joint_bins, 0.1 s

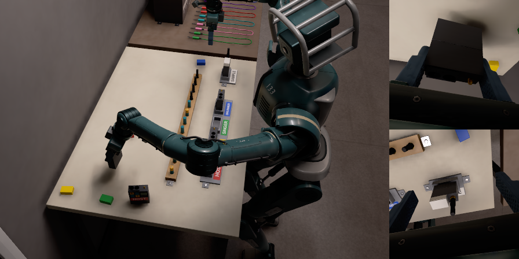R joints 141 77 -125 107 -76 102 -152, 379 -409 1055, -1 0 -100, 0 -100 0, 110. L joints 110 37 -119 77 -85 58 36, 636 251 974, 41 -2 -91, 7 100 1, 65. Torso joints 366. Base. Camera 217 989 1995, 11 -65 -75, -98 -18 1

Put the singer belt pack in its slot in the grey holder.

128 128 128 128 128 128 128 255 128 136 134 144 134 127 96 128 128 128 128 128
